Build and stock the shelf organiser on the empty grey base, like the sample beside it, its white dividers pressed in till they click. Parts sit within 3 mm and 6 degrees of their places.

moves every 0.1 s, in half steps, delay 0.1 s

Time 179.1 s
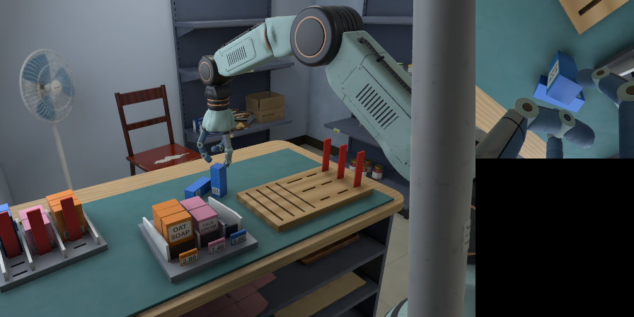C523 R485599479500600500444500417049t500528603i530517647m470517647e539511417

R500520500
R500512500
Rt500500501
Rt500500501
hold
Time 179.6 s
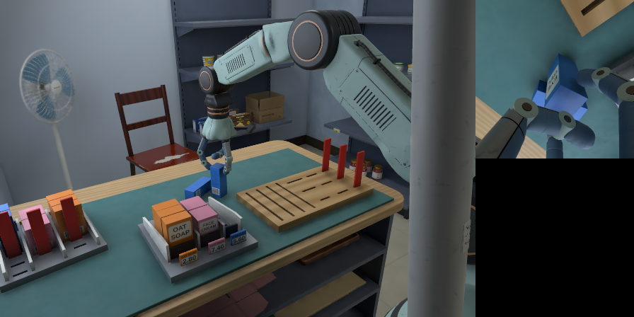C523 R485603479500600500444501417049t500528602i530517647m470517647e539512417

Ri497498501m503499501
Rt500500499
hold
Ri498499501m502498501
Rt500500501i497499501m502498501
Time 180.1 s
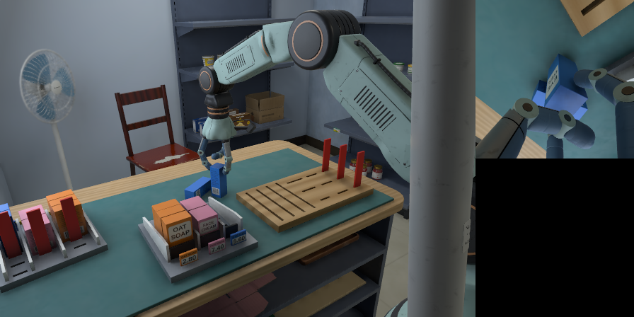C523 R485602479500600500444501417045t500528602i527516648m473516648e539512417

Rt500500501m502498501
Ri497498500m503498500
Ri497498500m504498500
Rt500500499i496498500m504498500
Ri496498500
Ri496498499m505499499
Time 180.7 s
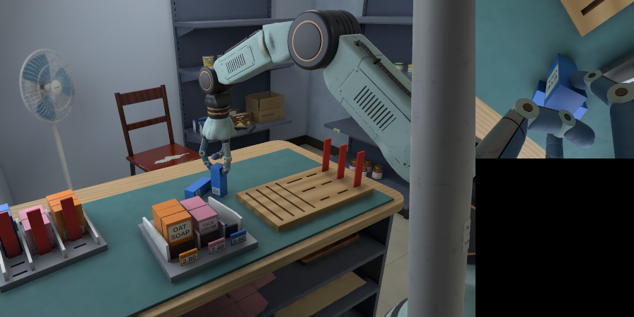C523 R485602479500600500444501417040t500528602i524514649m476513649e539512417

Rt500500501i496498499
hold
R500498500
R500490500
R500480498
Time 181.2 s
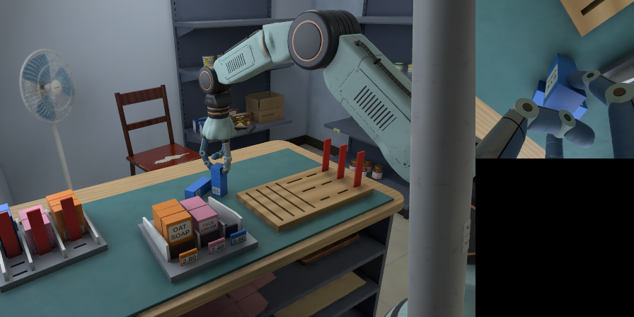C523 R485602479500600500444500417038t500528603i523512649m477513649e539511417

R501468490500510502500
R503458478498524502500
R504458460498542500500
R506464446500556500500
R507474440500562500500
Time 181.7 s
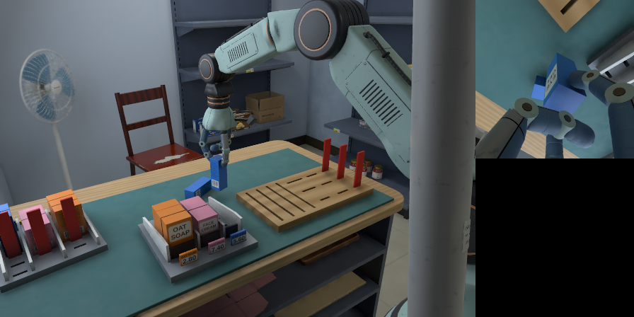C523 R485594474500600500430500429039t500529603i523512649m477513649e541506413

R507478438498564500500
R507480438498566500500
R507482438498566500500
R507482438498564500500
R505482438498564500500
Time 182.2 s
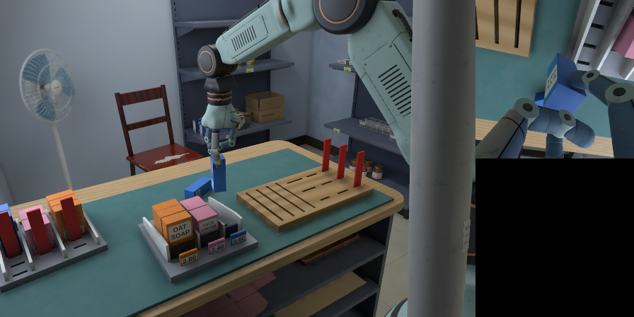C523 R487588458500600500402500482039t500529603i523512649m477513649e547495402

R505482438498566500500
R507482438498566500500
R507482438498566500500
R507484440498566500500
R507488438498566500500
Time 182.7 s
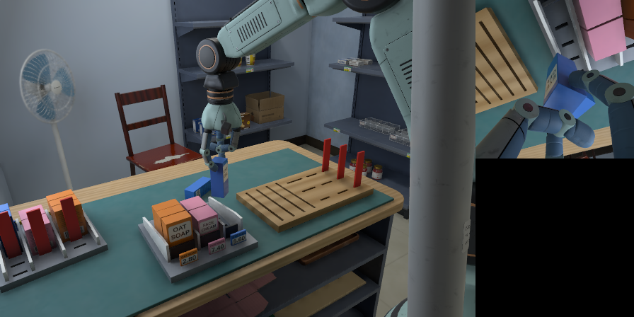C523 R489583440500600500409500542038t500528603i523512649m477513649e553488392

R507494440498564500500
R506504448498556500500
R504514460498544500500
R502520476498526500500
R501518492
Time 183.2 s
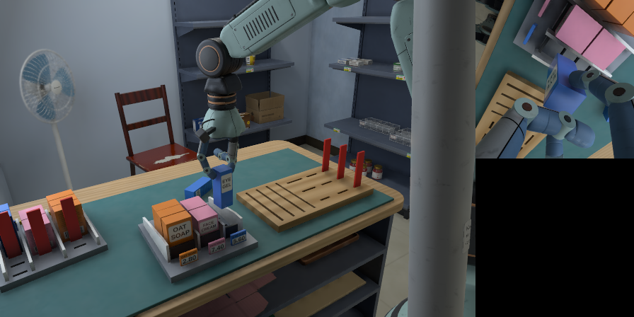C523 R491583426500600499444501583038t500529603i524512649m477513649e558484385

R500512498500502500500
R500504500
hold
hold
R502510498500502500500
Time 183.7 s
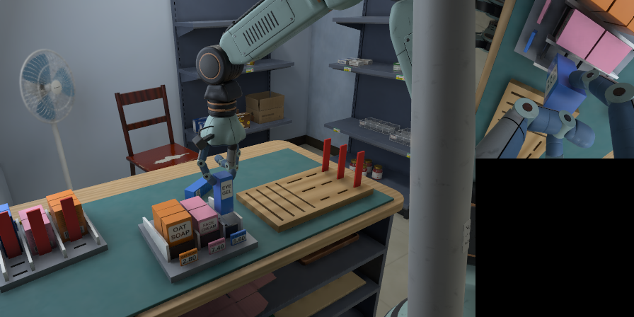C523 R491585425500600499448501585039t500529603i524512649m477513649e557484385

R503520494500504500500
R503534490500504500500
R505544491
R505544491
R503534494
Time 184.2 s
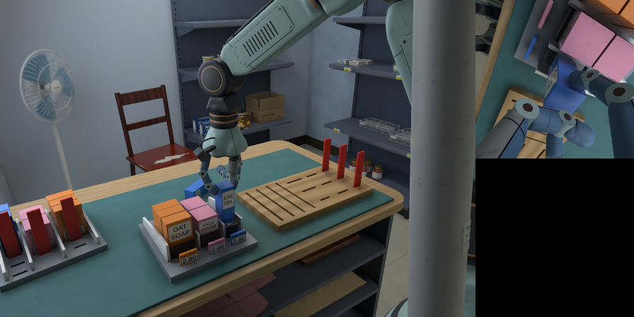C523 R492593423500600499450501586038t500529603i524512649m477513649e556485386

R503522496
R502516498
R500508500
hold
hold
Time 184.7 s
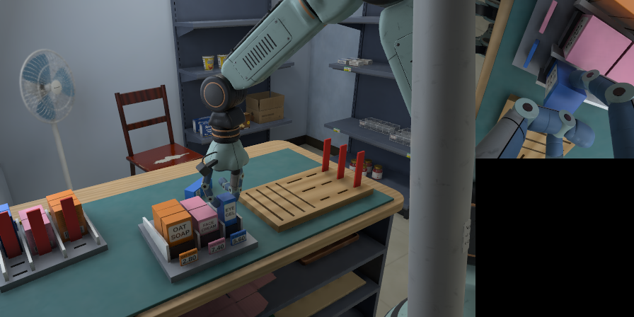C523 R492598422500600499450501586038t500528603i524512649m477513649e554486387

Rt500500499i503502500m497502500
hold
hold
Ri502502499m497502499
Ri502502499
Ri502502499m498502499
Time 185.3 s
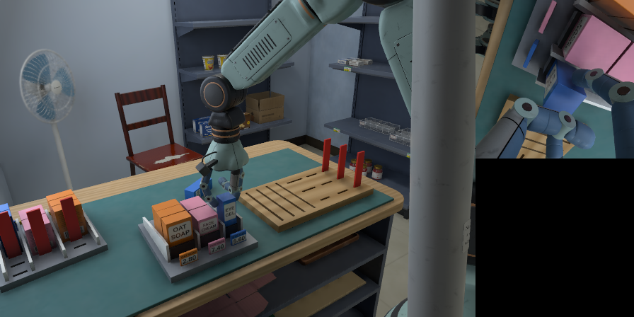C523 R492599422500600499450501586043t500528602i527514648m473515648e554486387

Ri502502499m498502499
Ri502502499
hold
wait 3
R500492500
R500482500
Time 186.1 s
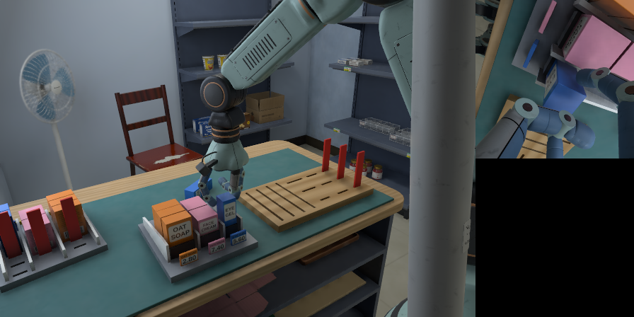C523 R492598422500600499450501586048t500528602i530517647m471517647e554486387

R500470502
R497464508498504500500
R490470527496514501500
R483484546495522503500
R476498565493530503500
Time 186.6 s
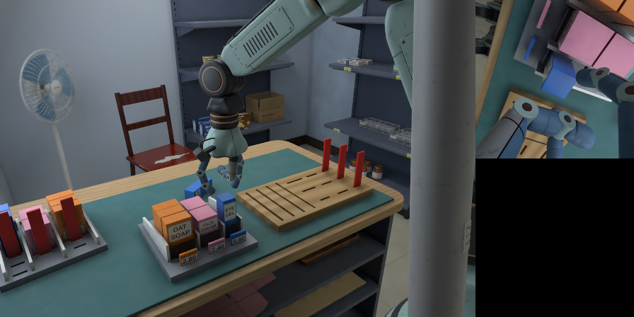C523 R491591425500600498454502589048t500529602i530517647m471517647e556485387

R470510576490538502500
R467518586488544502500
R464522592488546502500
R464524592490544502500
R466526592488546502500
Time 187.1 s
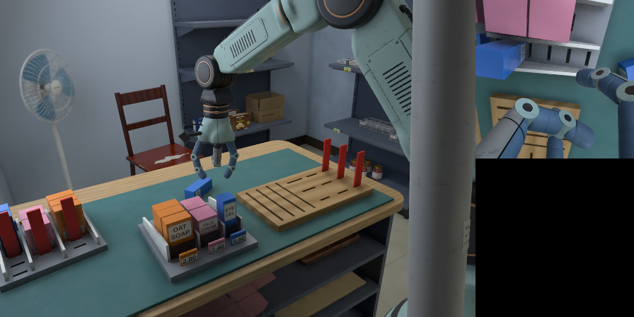C523 R483594446495599489488511599048t500529602i530517647m471517647e546495401

R466526590488546500500
R464526592488544500500
R465528586486542500500
R470532578488538498500
R477536561490530499500
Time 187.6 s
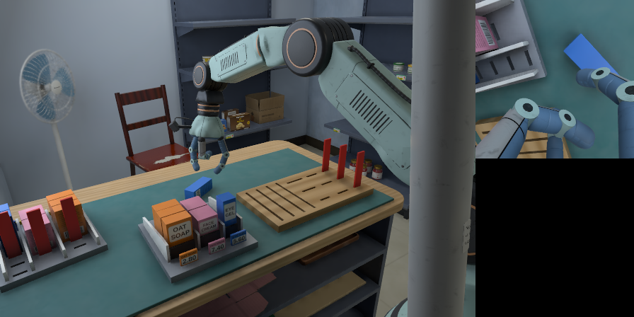C523 R473601470489597479530523592048t500528602i530517647m471517647e536518420

R481536546492522499500
R488530527498512500500
R494522511500506500500
hold
hold
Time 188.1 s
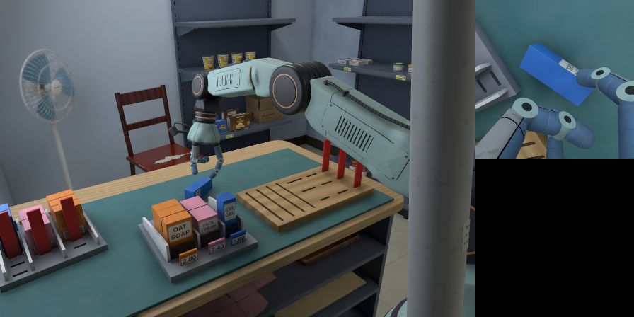C523 R469609481487596475546528584048t500528602i530517647m471517647e531537429

R500500500
hold
hold
R498506500
R498514500
R498524502
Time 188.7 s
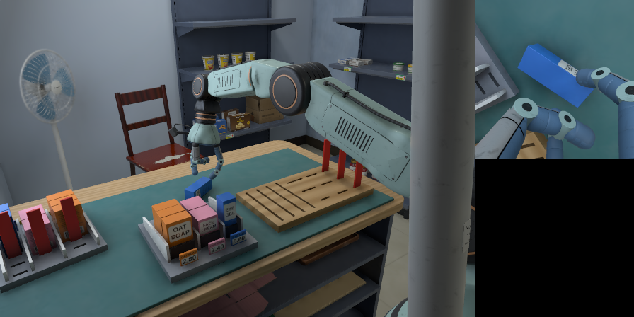C523 R469610481487596476547528584048t500529602i530517647m471517647e531537429

R498530502498500498500
R500528500
R500524500
R500520500
R500516500
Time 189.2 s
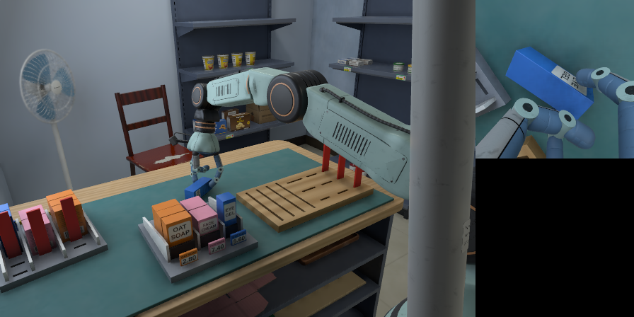C523 R469617481488596475547528584048t500529602i530517647m471517647e530541430

hold
hold
hold
hold
Ri497499501m502498501
hold
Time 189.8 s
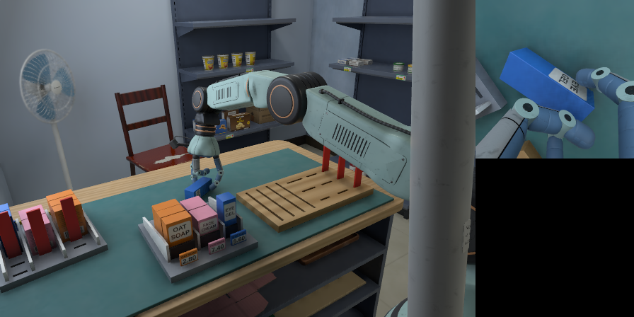C523 R469619481488596475547528584048t500529602i530517647m471517647e530542431

Rm502498501
Ri498498501m503499501
Ri498498501m503499501
Ri497498500m503498500
Ri496498500m504498500
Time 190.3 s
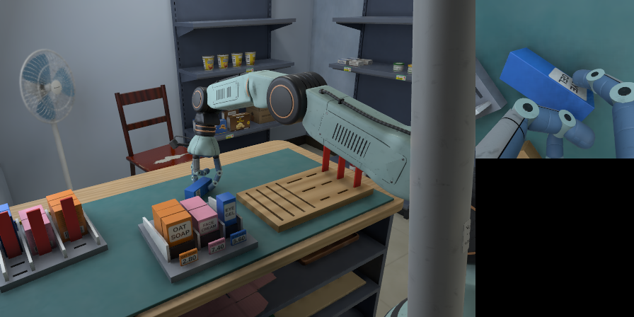C523 R469619481488596475547528584042t500528602i526515649m475515649e530542431

Ri496498499m504498499
Ri496498499m504498499
Ri496498500m505498499
hold
hold
R500492500i495500499m504499499
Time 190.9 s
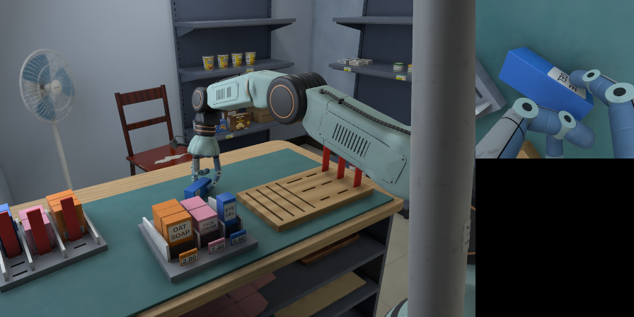C523 R469619481488596475547528584038t500528602i524513649m477513649e530542431

R500482500500498502500
R500478500499490508500
R502478498500478514500
R505480497500464524500
R505480497501452535500
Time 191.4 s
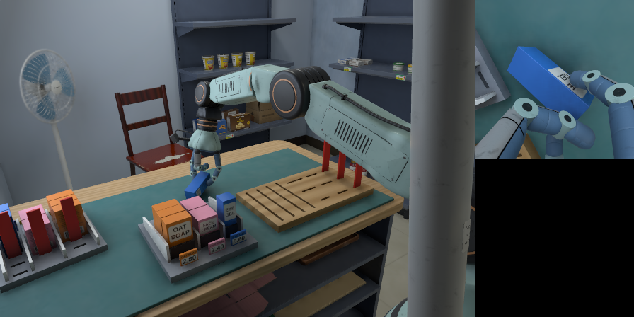C523 R469614481483595473534531589039t500529602i524513650m477512649e532539430

R507484497504446539500
R505488497508446542500
R505490497510448544500
R505490497512448544500
R505490497514450543500
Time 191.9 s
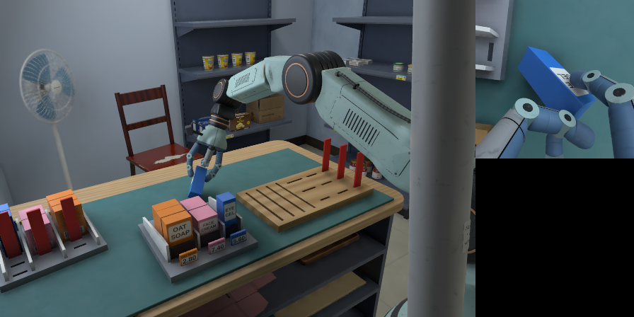C523 R469610479463586465475527593039t500529602i524513650m477512649e538531432

R505490497516450545500
R505492495519452547500
R505492497521454548500
R505490497523456548500
R505492497525458548500
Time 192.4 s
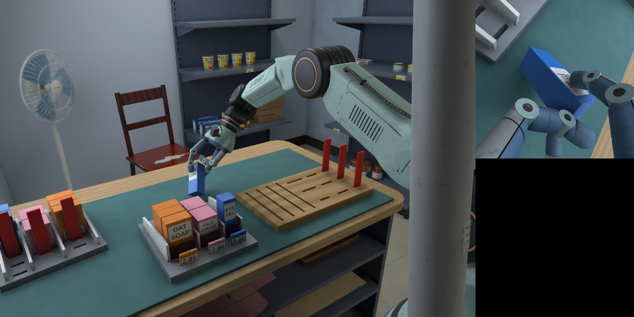C523 R470607478445572458432490573038t500528602i524513650m477512649e543529434

R505492495525460548500
R505492495527462551500
R505492497531464551500
R505492497533466551500
R505494495533470551500
